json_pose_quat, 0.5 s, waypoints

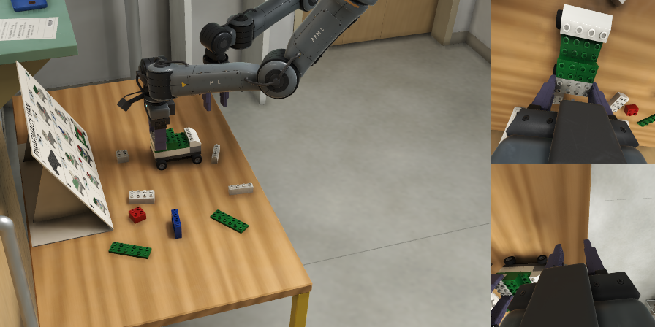R 285 -121 82, 0 0 -100, -99 -14 0, 41. L 478 -8 76, 1 -1 -100, 0 100 -1, 62. Base. Camera 751 1492 1183, -26 -74 -62, -95 31 3
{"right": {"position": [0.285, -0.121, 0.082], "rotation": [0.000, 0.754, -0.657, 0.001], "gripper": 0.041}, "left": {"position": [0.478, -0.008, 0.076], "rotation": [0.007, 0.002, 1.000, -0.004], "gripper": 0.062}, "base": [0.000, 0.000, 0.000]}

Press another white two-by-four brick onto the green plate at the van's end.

{"right": {"position": [0.281, -0.120, 0.082], "rotation": [0.001, 0.754, -0.657, 0.000]}, "left": {"position": [0.476, -0.007, 0.074], "rotation": [0.001, 0.002, 1.000, -0.001], "gripper": 0.073}, "base": [0.000, 0.001, 0.000]}
